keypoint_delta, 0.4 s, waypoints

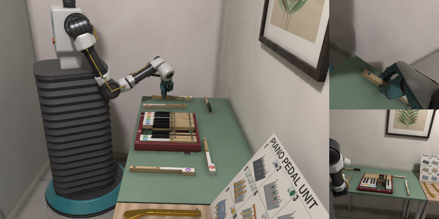R 7 644 1593, 0 100 4, 4 -4 100, 8, tips 15 35 124, 24 58 126, 7 59 125, -10 40 62, -21 39 56. Base. Camera 665, 1 42 91, 100 -2 0

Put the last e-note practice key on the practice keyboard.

R500446500501500508500501491t502514495i499493497m500493497r500500496l500501497
